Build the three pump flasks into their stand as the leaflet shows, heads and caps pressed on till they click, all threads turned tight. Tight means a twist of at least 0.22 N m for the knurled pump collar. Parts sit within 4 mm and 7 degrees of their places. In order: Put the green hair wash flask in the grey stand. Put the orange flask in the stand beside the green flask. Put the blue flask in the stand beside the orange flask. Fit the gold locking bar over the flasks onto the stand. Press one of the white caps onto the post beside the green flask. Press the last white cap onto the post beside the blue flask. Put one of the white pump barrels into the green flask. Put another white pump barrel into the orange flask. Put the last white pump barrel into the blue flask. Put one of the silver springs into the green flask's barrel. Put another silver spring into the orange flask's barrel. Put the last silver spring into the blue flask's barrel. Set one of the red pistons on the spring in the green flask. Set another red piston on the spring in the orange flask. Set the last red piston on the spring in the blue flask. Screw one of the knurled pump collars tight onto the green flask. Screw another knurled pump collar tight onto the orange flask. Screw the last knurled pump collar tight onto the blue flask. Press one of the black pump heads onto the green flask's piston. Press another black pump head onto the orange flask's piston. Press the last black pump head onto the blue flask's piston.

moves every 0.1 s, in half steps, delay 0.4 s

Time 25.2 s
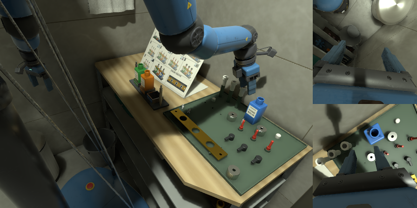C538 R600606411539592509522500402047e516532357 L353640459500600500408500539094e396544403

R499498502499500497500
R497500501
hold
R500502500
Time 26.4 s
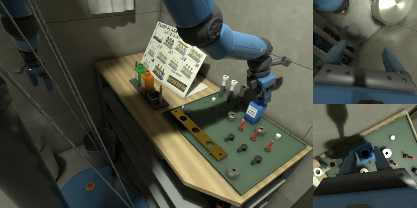C538 R608613407542590511525500403047e523528359 L353640459500600500408500539094e396544403

R500498500500500500470
R500500500
hold
hold
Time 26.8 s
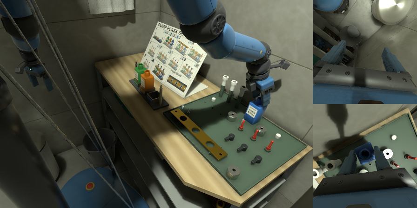C538 R608614407542590511525500403047e524527360 L353640459500600500408500539094e396544403

hold
hold
hold
hold
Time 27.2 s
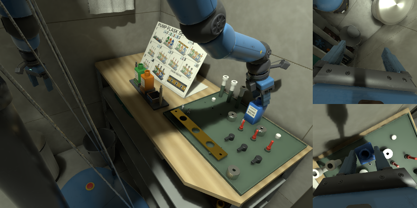C538 R608614407542590511525500403034e524527360 L353640459500600500408500539094e396544403

hold
hold
R495476502
R484454505502500501500
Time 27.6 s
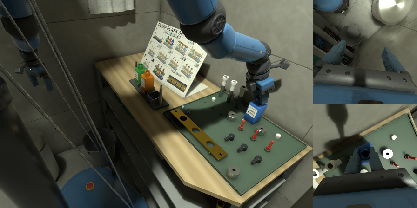C538 R608614407542590511525500403027e524527360 L353640459500600500408500539094e396544403

R453442515
R423438523
R403446530
R393460534
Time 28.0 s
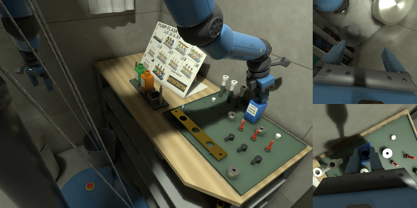C538 R607609408542590511525500403027e520530358 L353640459500600500408500539094e396544403

R391470535
R391474535
R390476536
R388476535
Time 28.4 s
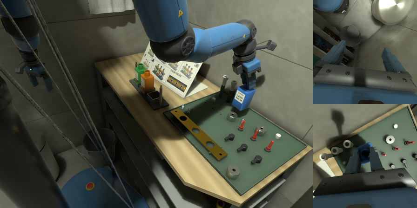C538 R587597414542590511525500403027e505538352 L353640459500600500408500539094e396544403

R388476535
R388474535
R387474537
R388476535
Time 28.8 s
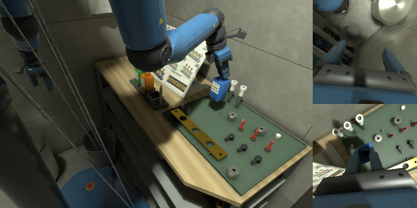C538 R562591422542590511525500403027e494541349 L353640459500600500408500539094e396544403

R388476535
R388476535
R390480536
R396486533
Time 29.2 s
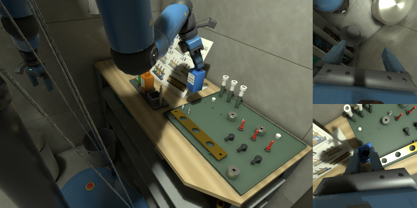C538 R538585430543590511525500403026e487542348 L353640459500600500408500539094e396544403

R418494527
R441502519
R464522512
R479544509
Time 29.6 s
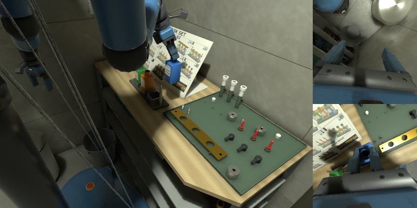C538 R514581437542590511525500403026e483541352 L353640459500600500408500539094e396544403

R483570506
R480588507
R484578505
R487556502
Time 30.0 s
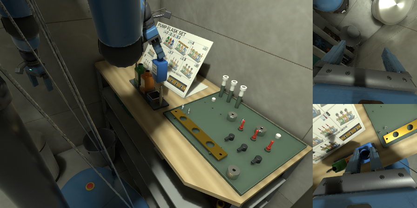C538 R504586440542590511525500403026e481540354 L353640459500600500408500539094e396544403

R493530501
hold
hold
hold
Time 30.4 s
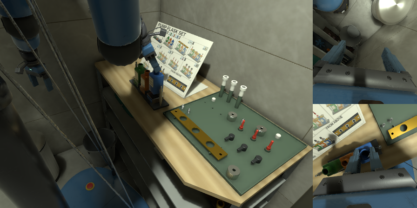C538 R501602441542590511525500403026e480540356 L353640459500600500408500539094e396544403

R500500500
R503504499501500503500
R505506498502502508500
R506506497504502509500
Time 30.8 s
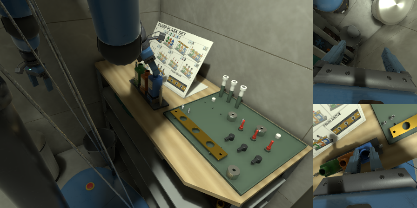C538 R501604441542590511525500403026e480540356 L353640459500600500408500539094e396544403

R507504495502500508500
R507504495502500508500
R508504498502500508500
R507506499503500506500
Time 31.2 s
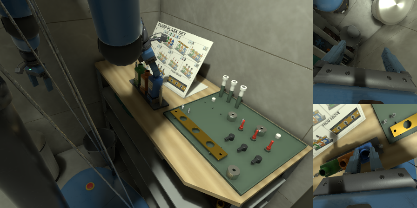C538 R502605441538592512524503403026e481540355 L353640459500600500408500539094e396544403

R502506501
R500508500
R503510499
R506510497
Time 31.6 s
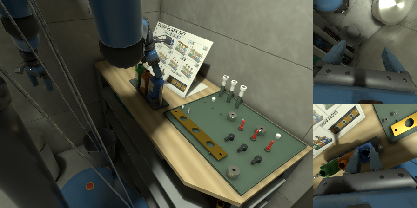C538 R503606440532594514524506403027e482541353 L353640459500600500408500539094e396544403

R507510495
hold
R498512495497500498500
R495516497496500495500
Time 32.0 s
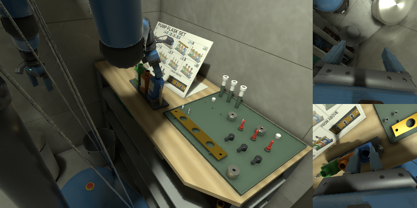C538 R504606441532594515524507403027e482541353 L353640459500600500408500539094e396544403

R500500500502500501500
hold
R503500499
hold
